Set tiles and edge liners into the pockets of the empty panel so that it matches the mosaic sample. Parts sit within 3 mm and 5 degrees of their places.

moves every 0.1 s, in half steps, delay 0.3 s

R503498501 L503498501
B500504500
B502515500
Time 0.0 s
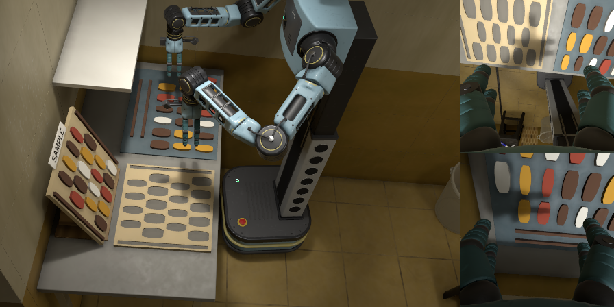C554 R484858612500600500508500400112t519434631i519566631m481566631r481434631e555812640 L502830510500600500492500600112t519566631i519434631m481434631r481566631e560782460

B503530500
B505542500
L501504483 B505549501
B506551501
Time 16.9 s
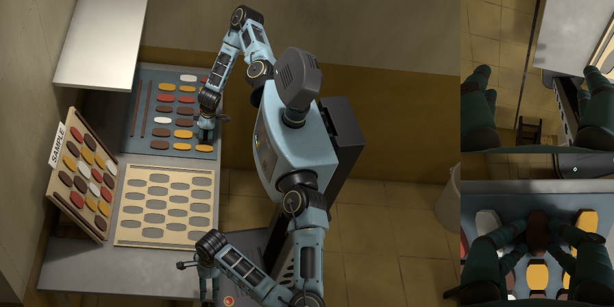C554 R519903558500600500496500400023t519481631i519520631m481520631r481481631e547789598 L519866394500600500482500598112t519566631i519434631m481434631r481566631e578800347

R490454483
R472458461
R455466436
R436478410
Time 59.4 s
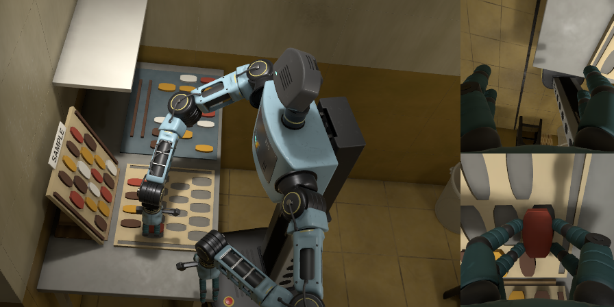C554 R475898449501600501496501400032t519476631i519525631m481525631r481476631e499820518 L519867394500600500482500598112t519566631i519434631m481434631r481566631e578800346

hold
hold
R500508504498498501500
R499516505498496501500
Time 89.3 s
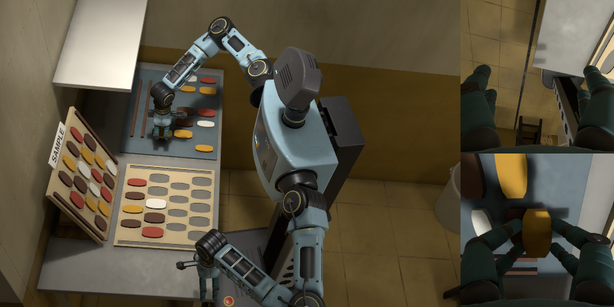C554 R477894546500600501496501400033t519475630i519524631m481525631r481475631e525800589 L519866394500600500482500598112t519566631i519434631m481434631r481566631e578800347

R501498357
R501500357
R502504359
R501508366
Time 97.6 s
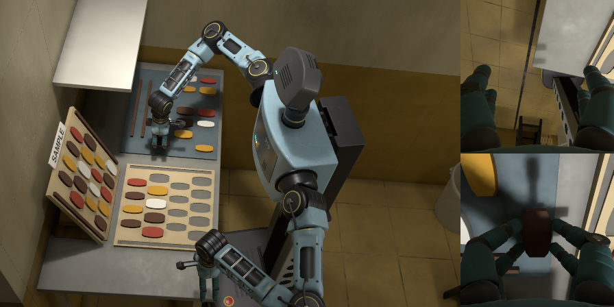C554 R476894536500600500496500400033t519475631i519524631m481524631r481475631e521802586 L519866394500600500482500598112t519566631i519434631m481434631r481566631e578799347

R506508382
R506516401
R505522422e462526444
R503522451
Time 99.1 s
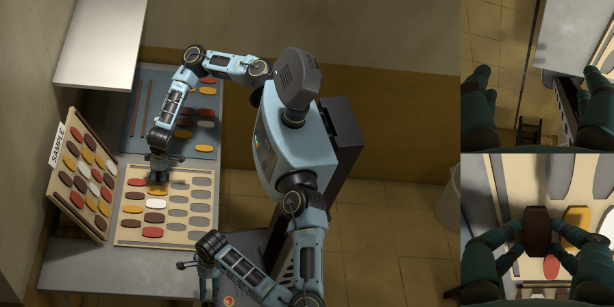C554 R477899505500600500496500400033t519475631i519524631m481524631r481475631e507812569 L519866394500600500482500598112t519566631i519434631m481434631r481566631e578799346

hold
R501508502
R501516502
R501520502
R503518501t500504499i500494499m500494498r500507498
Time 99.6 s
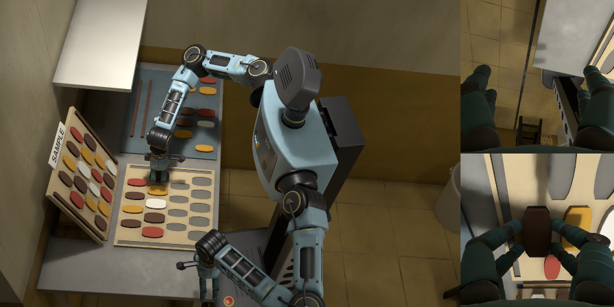C554 R477899506500600500496500400033t519475631i519524631m481524631r481475631e507812569 L519866394500600500482500598112t519566631i519434631m481434631r481566631e578799346

Rt500501500i500498500m500498500r500502500
Rt500499500i500501500m500501500r500499500
Rt500498500i500502500m500502500r500498500
hold
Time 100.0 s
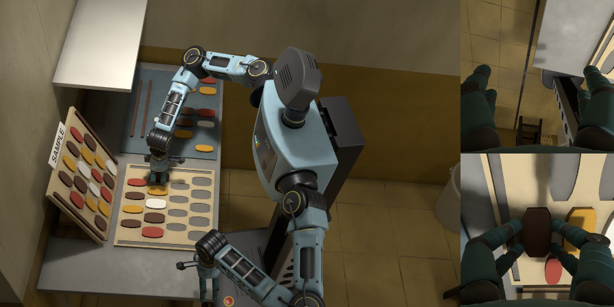C554 R477902506500600500496500400033t519475631i519524631m481524631r481475631e507814568 L519866394500600500482500598112t519566631i519434631m481434631r481566631e578799346

hold
Rm500501500
R501488502i500501500m500501500
R501476502m500501500
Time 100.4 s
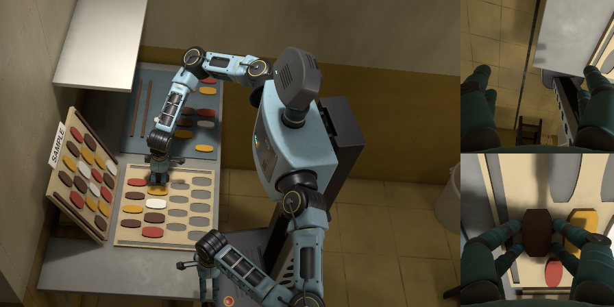C554 R477902506500600500496500400037t519473631i519526631m481526631r481473631e507814568 L519866394500600500482500598112t519566631i519434631m481434631r481566631e578799346

R502464508i500501500m500501500
R505458520
R511460545r500499500
R517468574
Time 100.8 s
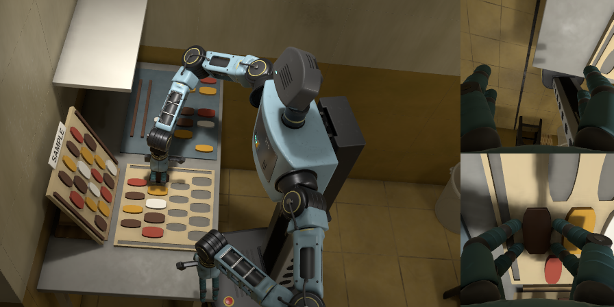C554 R477899506500600500497500400038t519473631i519527631m481527631r481473631e507813569 L519866394500600500482500598112t519566631i519434631m481434631r481566631e578799347

R521480602
R527490622
R529496634
R530498639
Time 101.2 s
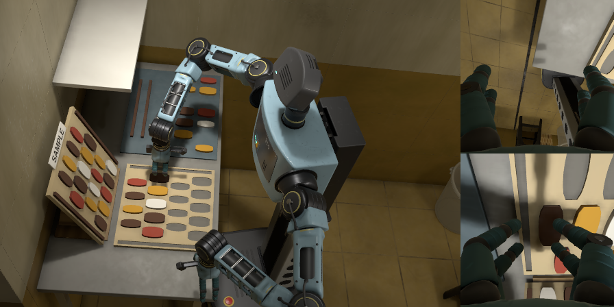C554 R479894516499600499497499400038t519473631i519527631m481528631r481472631e513808578 L519867394500600500482500598112t519566631i519434631m481434631r481566631e578799346

R531500640
R530500639
R530500639
R530500639
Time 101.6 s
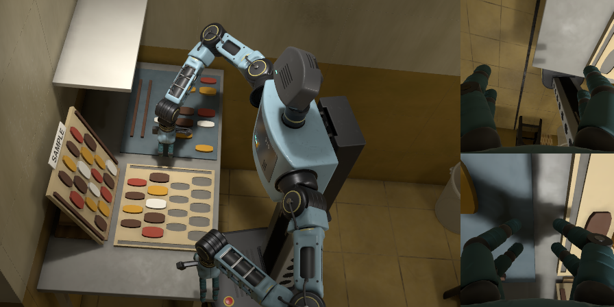C554 R483894537500600499497499400038t519473631i519527631m481528631r481472631e526801589 L519866394500600500482500598112t519566631i519434631m481434631r481566631e578799347

R530498639
R531498640
R531498640
R530498639
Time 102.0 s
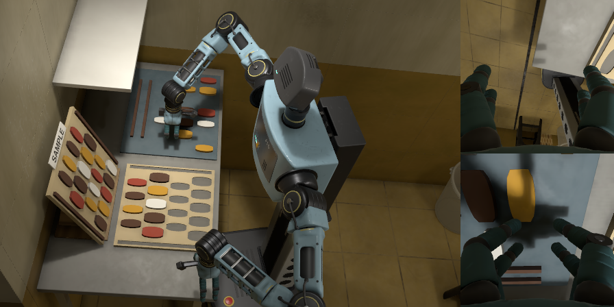C554 R487894560500600499497499400038t519473631i519527631m481528631r481472631e538793596 L519866394500600500482500598112t519566631i519434631m481434631r481566631e578799347

R530498639e545476508
R528498640e537482508
R530498639e531488505
R530498639
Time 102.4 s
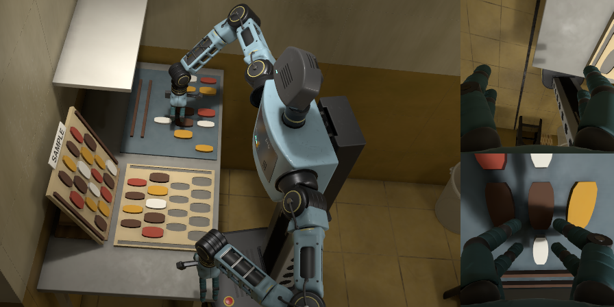C554 R492894582500600499497499400038t519473631i519527631m481528631r481472631e547787598 L519866394500600500482500598112t519566631i519434631m481434631r481566631e578800347

R530504636
R529508630
R524514609503500501500
R518518585
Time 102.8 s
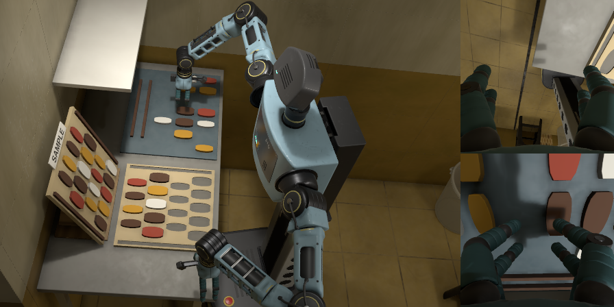C554 R496894605500600499496499400038t519473631i519527631m481528631r481472631e551786599 L519866394500600500482500598112t519566631i519434631m481434631r481566631e578800347

R513520553
R508518528
hold
hold
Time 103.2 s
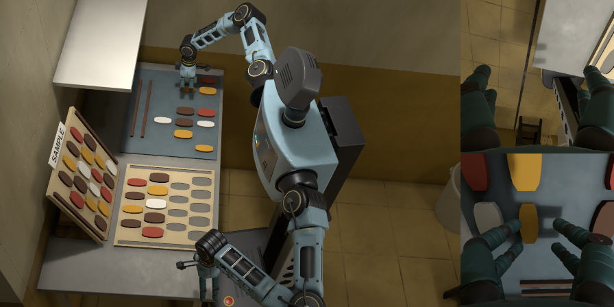C554 R499897620500600499496499400038t519473631i519527631m481528631r481472631e548788598 L519866394500600500482500598112t519566631i519434631m481434631r481566631e578800347

hold
R502500499
hold
hold
R502510496
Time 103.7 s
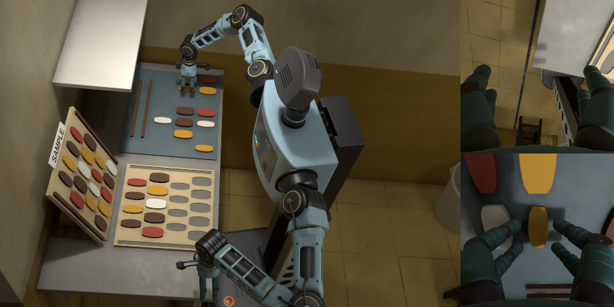C554 R499898622500600500496500400038t519473631i519527631m481528631r481472631e547788598 L519866394500600500482500598112t519566631i519434631m481434631r481566631e578800347

R504522495
R504526495
R502522496
R502514499
hold
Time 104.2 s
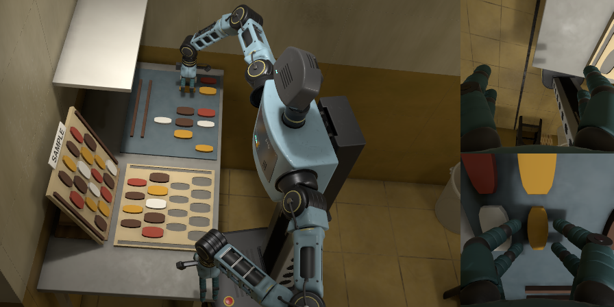C554 R499901621500600500496500400038t519473631i519527631m481528631r481472631e546790598 L519866394500600500482500598112t519566631i519434631m481434631r481566631e578800347

hold
Rt500504500i500495500m500495500r500505500
hold
Rt500504500i500495500m500495500r500505500
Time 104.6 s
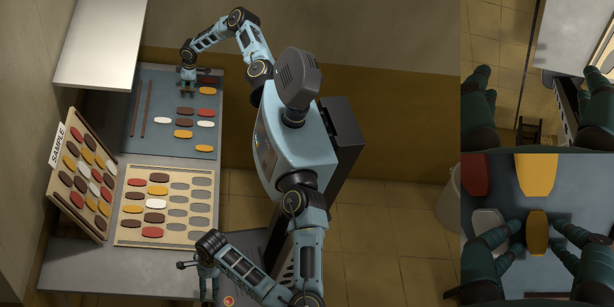C554 R499903621500600500496500400038t519473631i519527631m481528631r481472631e545791598 L519866394500600500482500598112t519566631i519434631m481434631r481566631e578800347

Rt500504500i500495500m500495500r500505500
Rt500504500i500495500m500495500r500505500
Rt500504500i500495500m500495500r500505500
Rt500501500i500498500m500498500r500502500
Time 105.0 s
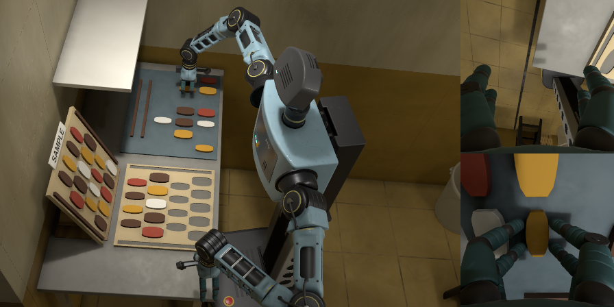C554 R499903621500600500496500400029t519477631i519522631m481523631r481477631e545791598 L519866394500600500482500598112t519566631i519434631m481434631r481566631e578800347

Rt500503499i500494498m500494498r500506498
R503498498t500506498i500490496m500489496r500510496
R503486498m500490496
R503474498
R502458492m500491497
R502452480
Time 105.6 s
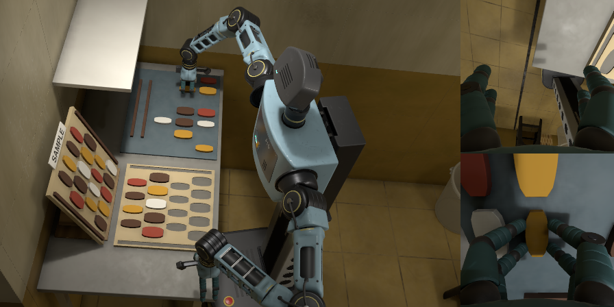C554 R499903621500600500496500400023t519480631i519519631m481519631r481480631e545791598 L519866394500600500482500598112t519566631i519434631m481434631r481566631e578800347

R499456452
R499464424
R497478394
R496488374
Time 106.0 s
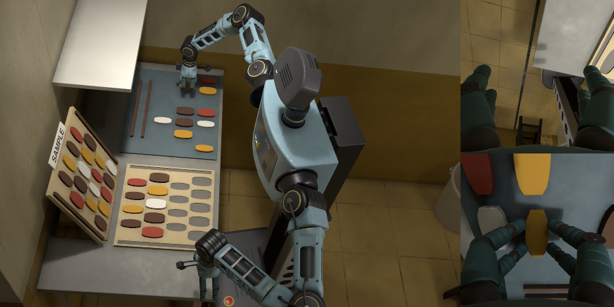C554 R499896618500600500496500400023t519480631i519519631m481519631r481480631e550787598 L519866395500600500482500598112t519566631i519434631m481434631r481566631e578800347

R496494362
R498498357e498504501
R498498354e488514500
R498498354
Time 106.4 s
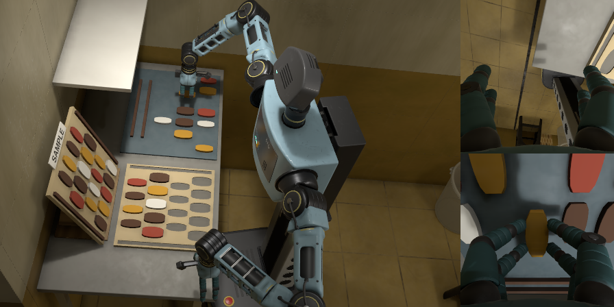C554 R499894600500600501496501400023t519480631i519519631m481519631r481480631e552784599 L519866394500600500482500598112t519566631i519434631m481434631r481566631e578800347

R497498355
R498498357
R498498357
R498498357
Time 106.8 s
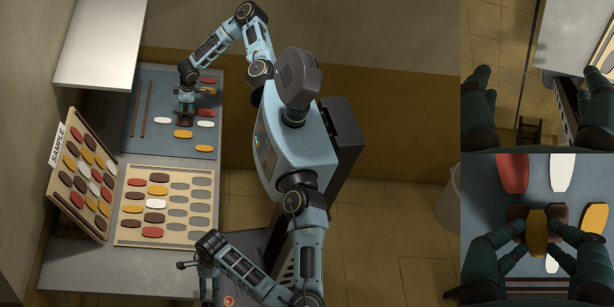C554 R498894577500600501496501400023t519480631i519519631m481519631r481480631e549786598 L519866394500600500482500598112t519566631i519434631m481434631r481566631e578800347

R498500357
R497500355
R497498355
R497498355
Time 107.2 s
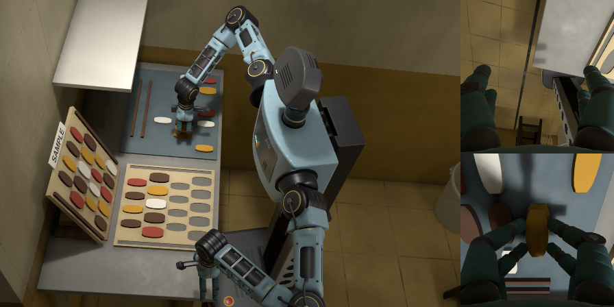C554 R498894554500600501496501400023t519480631i519519631m481519631r481480631e541792597 L519866394500600500482500598112t519566631i519434631m481434631r481566631e578800347

R499498356
R498498357e409558434
R498498357e409558422
R498498357e410552412
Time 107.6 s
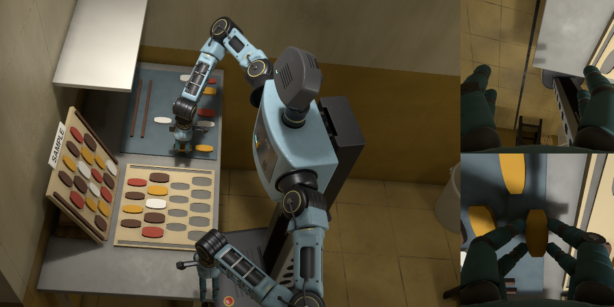C554 R497894530500600501496501400023t519480631i519519631m481519631r481480631e527802590 L519866394500600500482500598112t519566631i519434631m481434631r481566631e578799347

R498498357
R498498357
R498498357
R498498357
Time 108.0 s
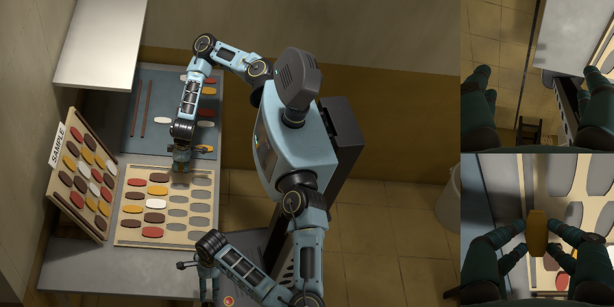C554 R497894507500600501496501400023t519480631i519519631m481519631r481480631e513811576 L519866394500600500482500598112t519566631i519434631m481434631r481566631e578800347

R498498357
R501498357
R500502360
R499508367e482522373
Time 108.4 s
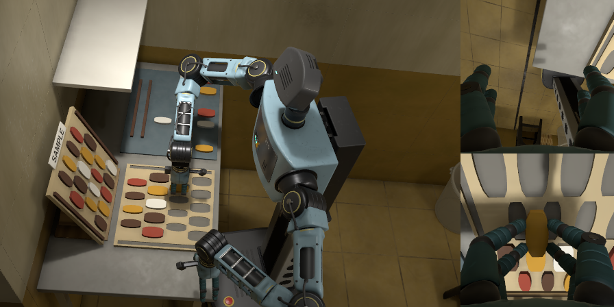C554 R496894484500600501496501400023t519480631i519519631m481519631r481480631e503819557 L519866394500600500482500598112t519566631i519434631m481434631r481566631e578800347

R498516389
R500522414
R500522449
R502520476
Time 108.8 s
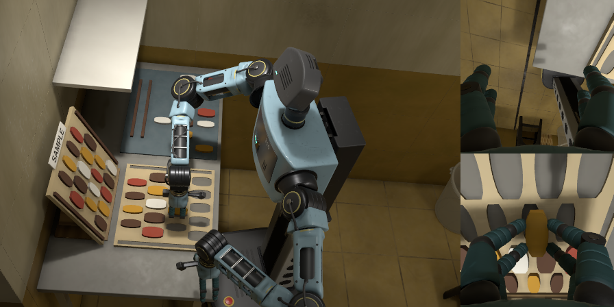C554 R496895462500600501496501400023t519480631i519519631m481519631r481480631e500823536 L519867394500600500482500598112t519566631i519434631m481434631r481566631e578800347

R501514495
R500508500497498499500
hold
hold
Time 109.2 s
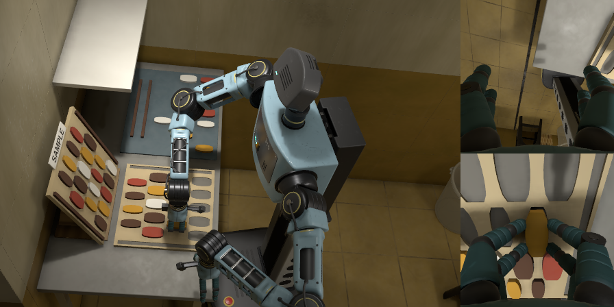C554 R496899455500600501496501400023t519480631i519519631m481519631r481480631e500825529 L519866394500600500482500598112t519566631i519434631m481434631r481566631e578800347

hold
hold
R500506504501502502500
R500514504
R499518503
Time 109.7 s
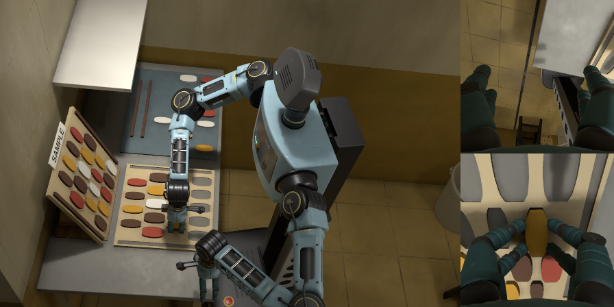C554 R496899455500600500497500400023t519480631i519519631m481519631r481480631e501825529 L519867394500600500482500598112t519566631i519434631m481434631r481566631e578799346

R499516503500502500500t500504498i500494498m500494498r500507498
R501510502t500501500i500498500m500498500r500502500
Rt500499500i500501500m500501500r500499500
Rt500497500i500502500m500502500r500497500
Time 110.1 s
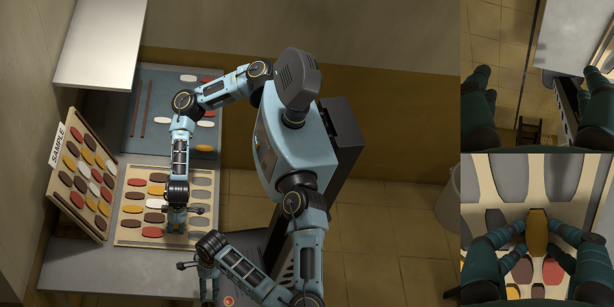C554 R495902455500600500496500400024t519480630i519520631m481520631r481480631e501826529 L519866394500600500482500598112t519566631i519434631m481434631r481566631e578799346

Rt500498500
hold
R501498502i500502500m500502500
R501488502
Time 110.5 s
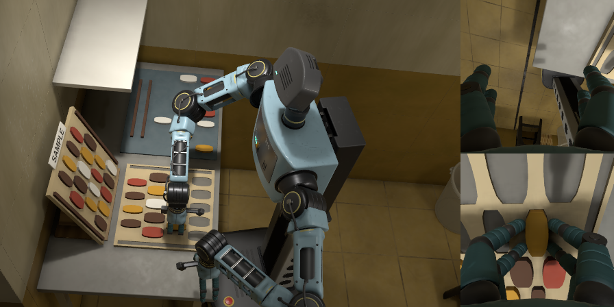C554 R495902455500600500496500400028t519477631i519522631m481522631r481477631e501826528 L519866394500600500482500598112t519566631i519434631m481434631r481566631e578799346

R500476504t500498500i500503500m500503500r500498500
R502464511
R502458522
R503462547
R504468577
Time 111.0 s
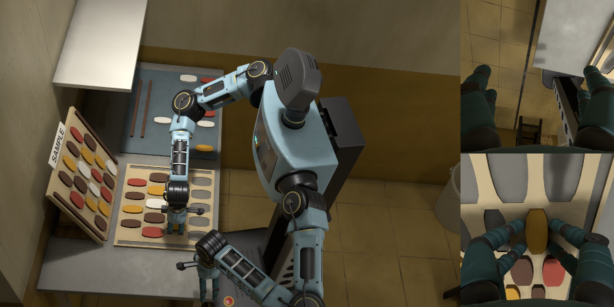C554 R495900455500600500496500400032t519476631i519524631m481524631r481476631e501825530 L519867394500600500482500598112t519566631i519434631m481434631r481566631e578799346

R507480608e503476601
R509490628e513474618
R512496640e524470626
R517500644e535468628
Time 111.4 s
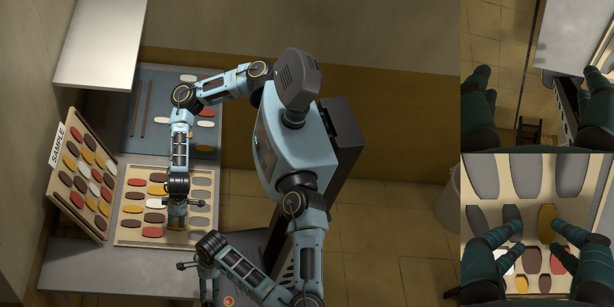C554 R495894463500600500496500400034t519475631i519525631m481525631r481475631e500823540 L519867394500600500482500598112t519566631i519434631m481434631r481566631e578799346

R520500646
R522500645
R525500646
R527500645
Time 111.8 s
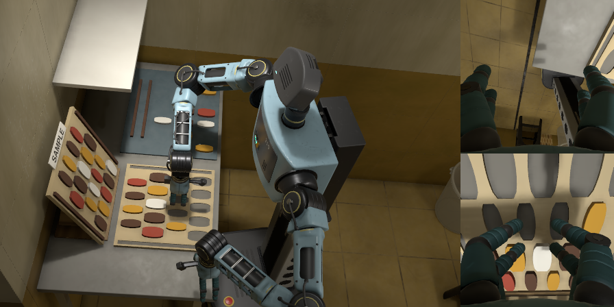C554 R497894485499600500496500400034t519475631i519525631m481525631r481475631e504817561 L519867394500600500482500598112t519566631i519434631m481434631r481566631e578799346

R531500645
R533500644
R537500643
R539500642
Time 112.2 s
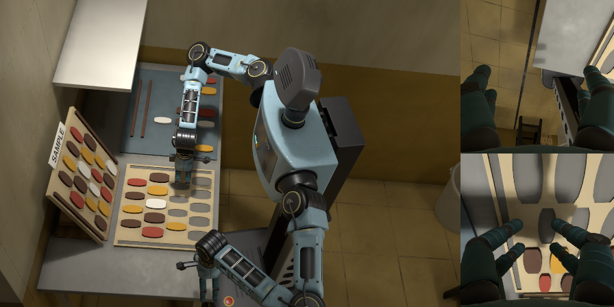C554 R500894508500600500496500400034t519475631i519525631m481525631r481475631e517810580 L519866394500600500482500598112t519566631i519434631m481434631r481566631e578800346

R542500643
R544500644
R548498642
R550500641
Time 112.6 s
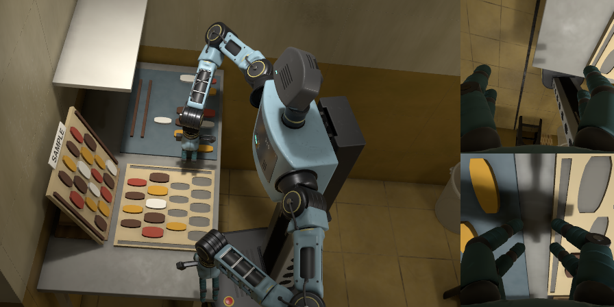C554 R505894531500600500496500400034t519475631i519525631m481525631r481475631e533798593 L519866394500600500482500598112t519566631i519434631m481434631r481566631e578800346

R550502638
R550508633e578442505
R545514613
R536520588
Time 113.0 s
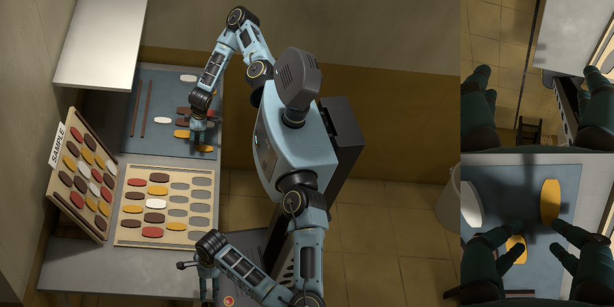C554 R513894554500600500496500400034t519475631i519525631m481525631r481475631e550786598 L519866394500600500482500598112t519566631i519434631m481434631r481566631e578800347

R523522554
R513518529
R506512510
hold
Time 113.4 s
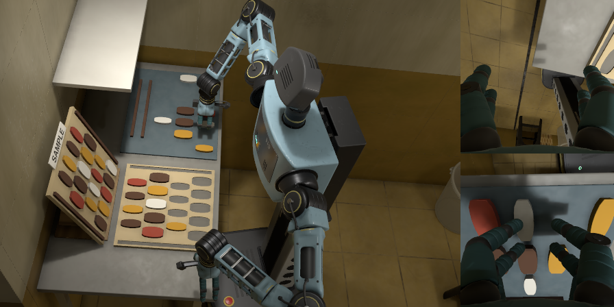C554 R519896572500600500496500400034t519475631i519525631m481525631r481475631e557780599 L520866394500600500482500598112t519566631i519434631m481434631r481566631e578800347

hold
hold
hold
hold
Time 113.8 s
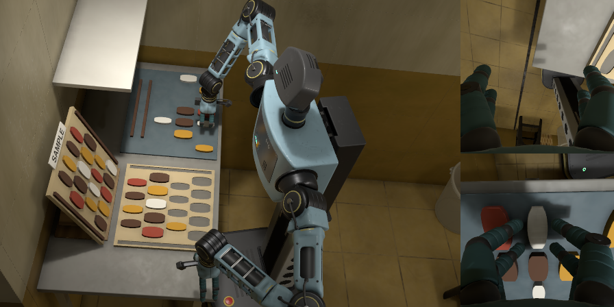C554 R520898574500600500496500400034t519475631i519525631m481525631r481475631e556781599 L519866394500600500482500598112t519566631i519434631m481434631r481566631e578800347

hold
R501500497
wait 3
R503510501500498500500
R503520501
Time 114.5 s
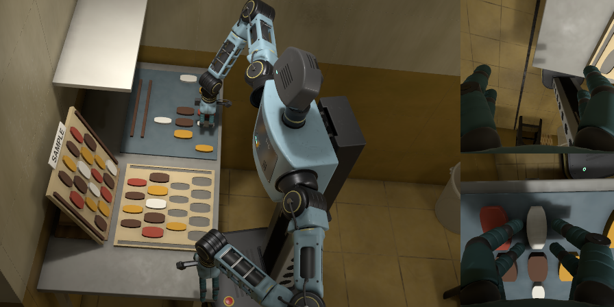C554 R520899574500600500496500400034t519475631i519525631m481525631r481475631e556781599 L519866394500600500482500598112t519566631i519434631m481434631r481566631e578800347

R503526501
R501522502
hold
R501506502
hold
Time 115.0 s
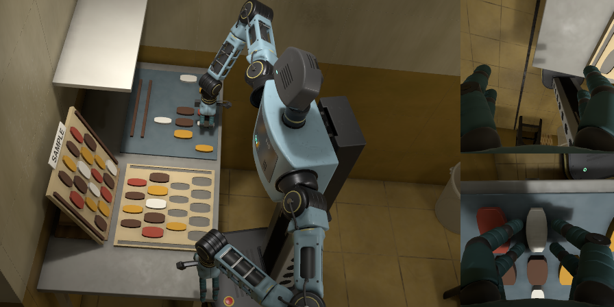C554 R520902574500600500497500400034t519475631i519525631m481525631r481475631e554783599 L519866394500600500482500598112t519566631i519434631m481434631r481566631e578800347

Rt500504500i500495500m500495500r500505500
hold
Rt500504500
Rt500504500i500495500m500495500r500505500
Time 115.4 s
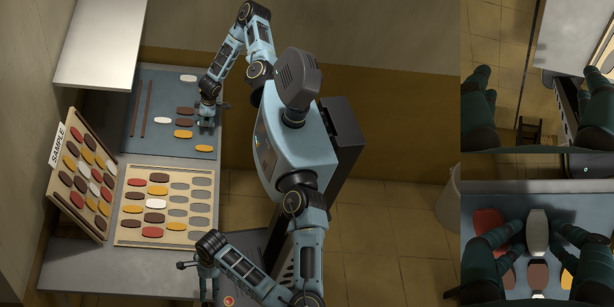C554 R520903574500600500496500400034t519475631i519525631m481525631r481475631e553784599 L519866394500600500482500598112t519566631i519434631m481434631r481566631e578800347

Rt500502500i500501500m500500501r500499500
Ri500495499m500495499r500505499
Rt500505498i500490497m500490496r500510497
Rm500489496
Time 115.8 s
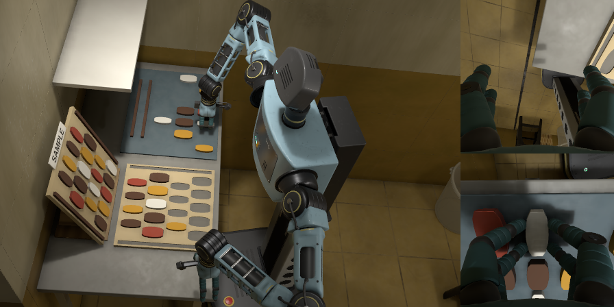C554 R520903574500600500497500400025t519479631i519521631m481521632r481479631e553784599 L519866394500600500482500598112t519566631i519434631m481434631r481566631e578800347

R502498499t500505498m500491497
R502488499
R503474498
R500462493
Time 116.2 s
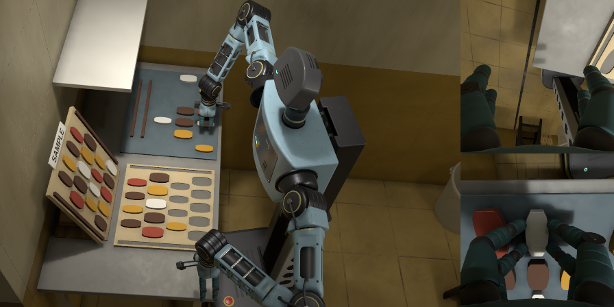C554 R520903574500600500497500400024t519480630i519520631m481520631r481480631e553784599 L519866394500600500482500598112t519566631i519434631m481434631r481566631e578800347

R496454481
R487458454
R477466427
R467478399
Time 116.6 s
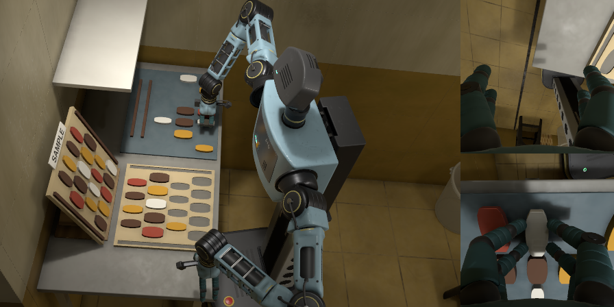C554 R520898573500600500496500400024t519480630i519520631m481520631r481480631e556781599 L519866394500600500482500598112t519566631i519434631m481434631r481566631e578800347

R462490378
R459496366
R459498361
R462498359
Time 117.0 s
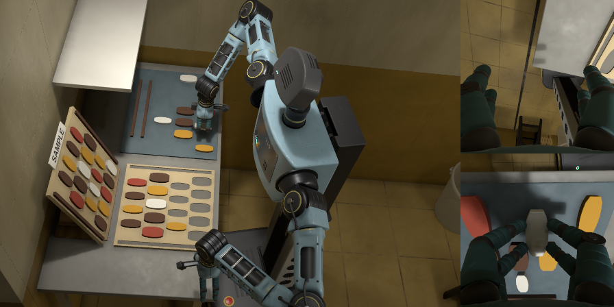C554 R515894559500600500497500400024t519480630i519519631m481520631r481480631e551784599 L520866394500600500482500598112t519566631i519434631m481434631r481566631e578800347

R465498360e394574459
R468498361498500501500
R466498362
R468498361
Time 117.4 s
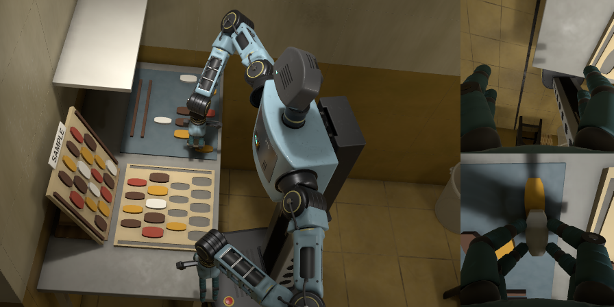C554 R509894537501600500496501400024t519480630i519519631m481520631r481480631e536797594 L519866394500600500482500598112t519566631i519434631m481434631r481566631e578800347

R471498359
R474498359
R475498361
R477496360
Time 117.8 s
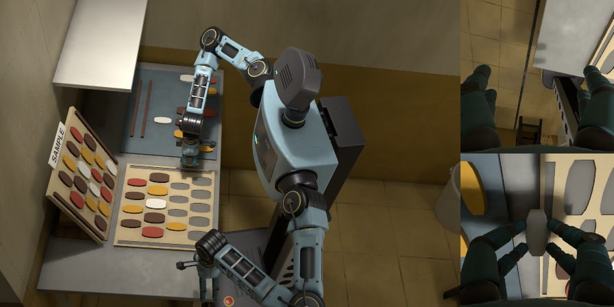C554 R503894514500600500496500400024t519480630i519519631m481520631r481480631e518808582 L519866394500600500482500598112t519566631i519434631m481434631r481566631e578800347

R479498361
R480502362e445534377
R483508370
R486516392
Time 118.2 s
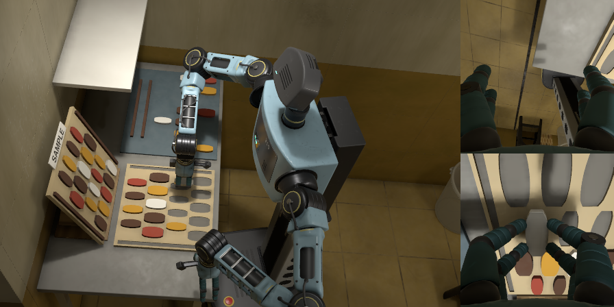C554 R499894492501600501496501400024t519480630i519519631m481520631r481480631e506817564 L519866394500600500482500598112t519566631i519434631m481434631r481566631e578800347

R492520416
R495522449
R499520475
R500514493
